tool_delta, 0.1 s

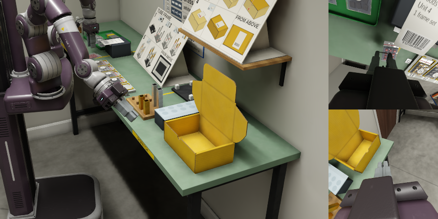R -103 693 1219, 70 60 -38, -48 0 -88, 4. L -397 799 2202, 0 100 -1, 59 -1 -81, 23. Base. Camera 1658, 0 48 88, 100 0 0

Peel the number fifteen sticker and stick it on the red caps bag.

R500500500500500500503 L502497500500500498498
